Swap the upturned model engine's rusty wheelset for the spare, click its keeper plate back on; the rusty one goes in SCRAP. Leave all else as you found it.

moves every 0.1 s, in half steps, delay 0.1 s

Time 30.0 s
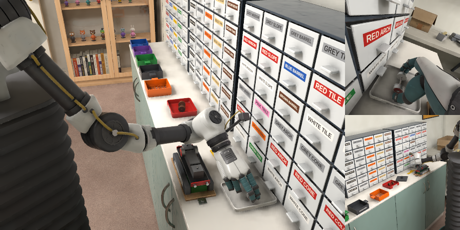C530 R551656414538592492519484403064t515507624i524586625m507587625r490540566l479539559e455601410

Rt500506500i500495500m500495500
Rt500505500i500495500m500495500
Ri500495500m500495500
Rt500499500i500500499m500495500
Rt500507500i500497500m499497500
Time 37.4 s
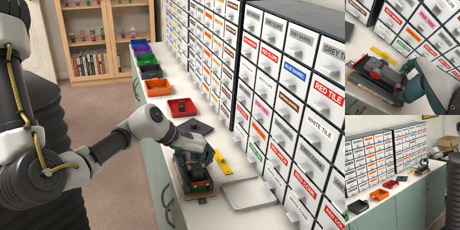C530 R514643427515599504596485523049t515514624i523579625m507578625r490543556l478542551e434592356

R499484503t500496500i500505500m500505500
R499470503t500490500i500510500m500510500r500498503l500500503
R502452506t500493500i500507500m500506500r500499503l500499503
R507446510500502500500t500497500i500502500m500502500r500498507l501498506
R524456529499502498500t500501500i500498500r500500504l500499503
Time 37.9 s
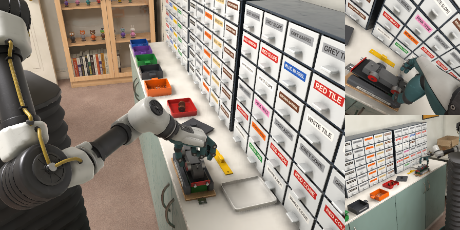C530 R514637427515599504596484523068t515505624i524588625m507588625r490542559l478541553e437588353

R541476552501502497500t500502500r500500504
R554492570501502494500r500500502l500500502
R559496578501502494500
R556498573501502494500r500500502
R549498563r500499501l500500501
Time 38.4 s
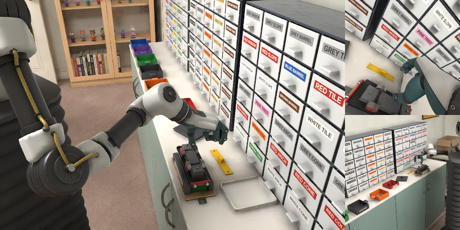C530 R525632441518598504596482521064t515507624i524586625m507587625r490541564l478540558e439600371

R537498545499502496500r500499501l500500501
R524496529
R511496517
hold
R498498501l501499501
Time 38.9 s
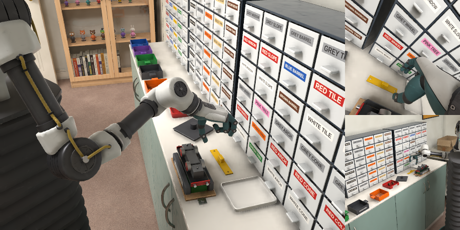C530 R533632449520598504596480520064t515507624i524586625m507587625r490540566l478540559e441606389

hold
hold
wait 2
R497496499
hold
hold
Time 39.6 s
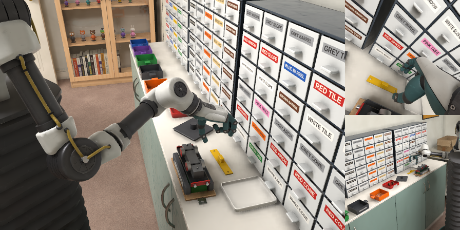C530 R532632449520598504596479520064t515507624i524586625m507587625r490540566l479539560e441606388

R498498501
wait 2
R503510505499498503500t500505500i500495500m500495500
R507522507
R511532509499498506500t500505500i500495500m500495500
R512536511498496508500t500504500i500495500m500495500
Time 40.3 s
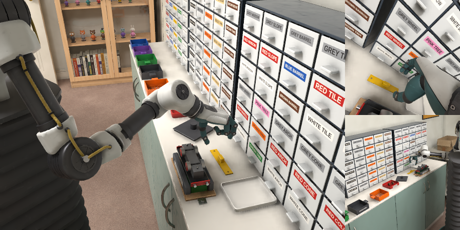C530 R533636449519598504596481521056t515511624i524582625m507582625r490540566l479539560e442606389

R513538513498496508500t500504500i500495500m500495500
R515540512498496508500t500504500i500495500m500495500
R515540512498496508500t500504500i500495500m500495500
R514538510498496508500t500504500i500495500m500495500
R511538509498498508500t500504500i500495500m500495500
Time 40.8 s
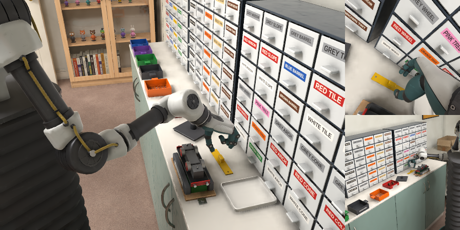C530 R537646452511599503596489524042t515517624i524574625m507575625r490540566l479539560e444606395

R508536509499498506500t500504500i500495500m500495500
R504534507498498504500t500504500i500495500m500495500
R502530503t500505500i500495500m500495500
R500526500t500505500i500495500m500495500
R498522501t500505500i500495500m500495500
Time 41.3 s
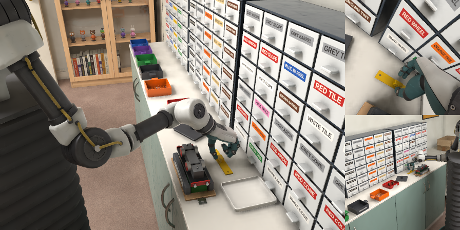C530 R539656453507600501596493526026t515524625i524565625m507566625r490540566l479539560e445606401

R498512501t500505500i500495500m500495500
Rt500505500i500495500m500495500
Rt500505500i500495500m500495500
Rt500505500i500495500m500494500
R497498499t500505500i500495500m500494500
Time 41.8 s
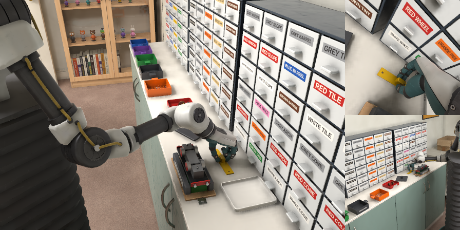C530 R539658454507600502596493526012t515531625i524558626m507558626r490540566l479539560e445607402

Rt500506500i500498500m500499500
Rt501511497i499495498m499495497l500500499
Rt503530487i497486493m498486492r500500498l500500498
Rt506544474i495477488m498478486r500500497l501500497
Rt507547470i494475487m499476485r500500497
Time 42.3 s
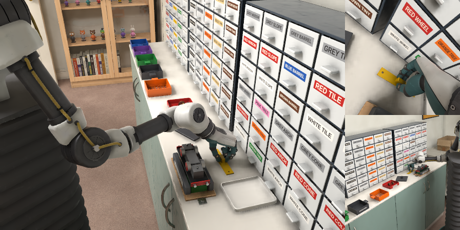C530 R539658453507600502596493526007t515534624i524556625m505556625r490540564l479539558e445607402

Rt507548470i494474487m499475485r500500497l501500497
Rr500500497
Rr500500497l500500498
Rr500500497l500500498
hold
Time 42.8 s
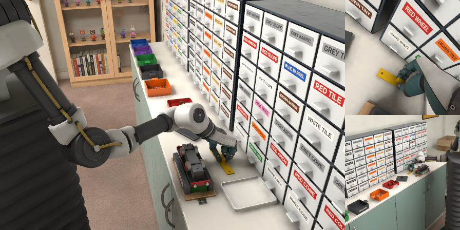C530 R539658453507600502596493526006t515534624i524555625m506556625r491540559l479539554e445607402

Rt508547470r499501498l500501498
hold
R498488501
R498472501500502500500r500501499l500501499
R500444500500504500500
R498416501500508500500
R496396501500508500500r500501499l500501499
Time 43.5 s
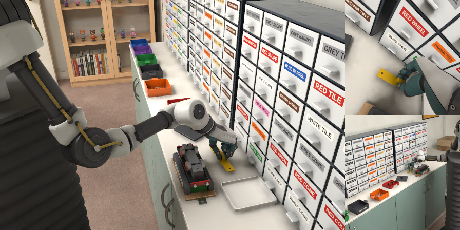C530 R539651453507600501597493524006t515534624i524555625m506556625r490541557l478541552e446606400

R491384497500510500500
R472402483500508500500
R441434462500506500500r499501499
R415470444
R403486437
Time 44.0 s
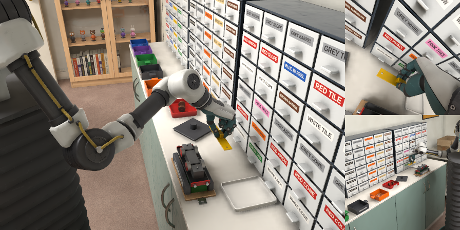C530 R534631450507600501598493518006t515534624i524555625m506556625r490542556l478542551e447604393

R408498441
R421506449
R445516464
R469526482
R488526496
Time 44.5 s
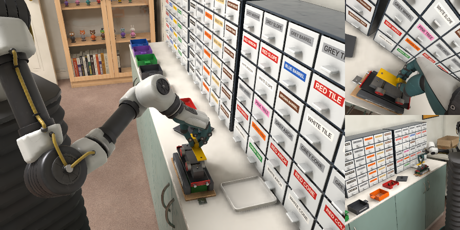C530 R514631437507600501598492517006t515534624i524555625m506556625r489542556l478542551e438599369

R497516502
hold
hold
hold
R498504501
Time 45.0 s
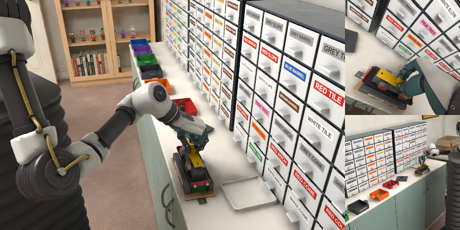C530 R513635436507600501598493518006t515534624i524555625m506556625r489542556l478542551e435600368

R498512501500502500500
R498516501
R498514501
hold
hold
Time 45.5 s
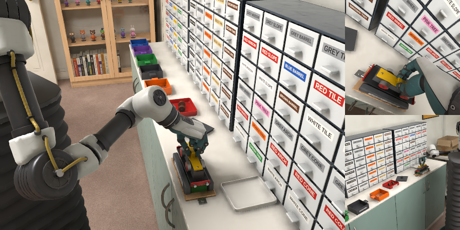C530 R512638436507600501598493517006t515534624i524555625m506556625r489542556l478542551e434601369

hold
R499500503i493474486r500501500
hold
R499506503
R499512503
R498520501
R498526501
R498532501i494475487
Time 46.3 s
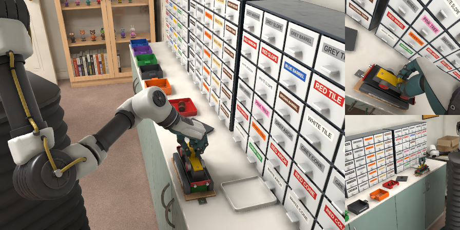C530 R512638436508600501598492517006t515534624i524555625m506556625r490543556l478542551e433601370

R498538501
hold
hold
R499530498
R499522498
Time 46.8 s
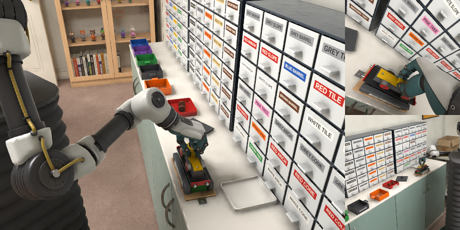C530 R512638436509600502598491517006t514534624i523555625m506556625r490543556l478542551e433602371

R499514498
R497506499
R497500499
R497494499
R498492501
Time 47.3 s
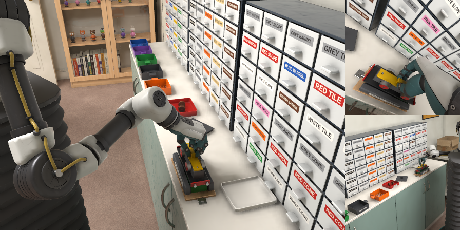C530 R513638436507600502598493517006t514534624i523555625m506556625r490543556l478542551e433601370

hold
hold
R498496501t505538481i496480491m498481489
R498498501t501514496i499493498m499493497
Rt500499500i499501500m500501500
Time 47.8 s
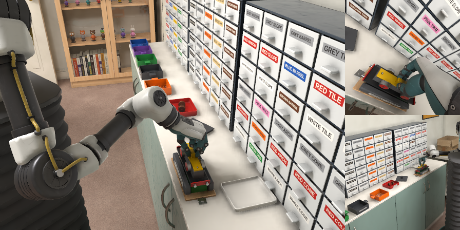C530 R513638436507600501598493517006t515534624i525555626m507556625r490543556l478542551e433601369

R497496502t499497500i498503500m499503500
R497482502t500496499i500505499m500505499
R497462502499500498500t500486499i501517499m500516499r500498504l500498504
R488434501501498490500t500482500i499523499m500523499r500499503l500499503
R476416497501498480500t500486500i499517500m500516500r500498506l501498506
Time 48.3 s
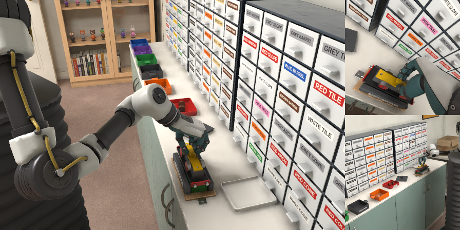C530 R512635436507600501598493517021t515527624i524563625m506564625r490543557l478541552e434600368

R465410494503496472500t500494500i499507500r500499504l501499504
R461416495503496469500r500500504l500500503
R467434498502496474500i501500500r500500502l500500502
R478454500501498483500m500499500r500500502
R489478502r500500502
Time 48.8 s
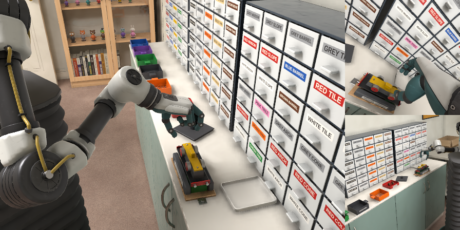C530 R506616434528596504594472519051t515514624i523580625m506580625r490541564l478539558e432595359

R497492502501500497500r500500502l501500501
Rr500499501
hold
hold
hold
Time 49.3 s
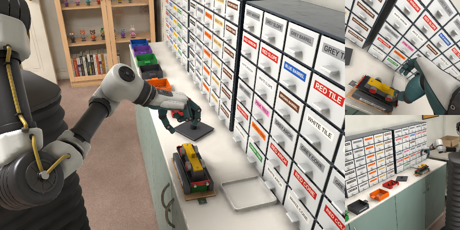C530 R505613434531595504593469519050t515514624i524580625m506579625r490540566l479539559e431594357

R499498506
R498500508
hold
hold
hold
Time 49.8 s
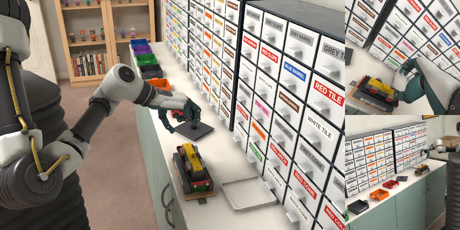C530 R505613434531595504593469519050t515514624i524580625m506579625r490540566l479539559e430596359

hold
hold
hold
hold
hold
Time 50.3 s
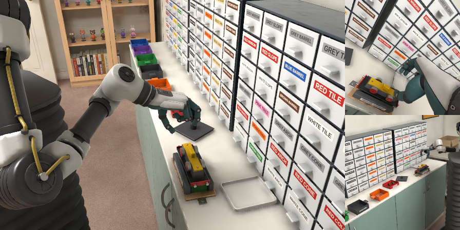C530 R505613434531595504593469519050t515514624i524580625m506579625r490540566l479539559e430595359

hold
hold
hold
hold
hold
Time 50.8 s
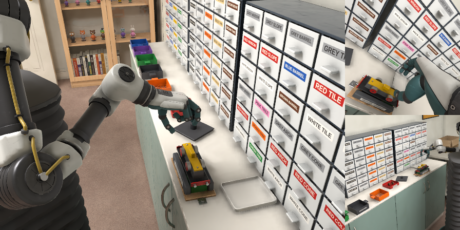C530 R505613434531595504593469519050t515514624i524580625m506579625r490540566l479539559e430595359

done
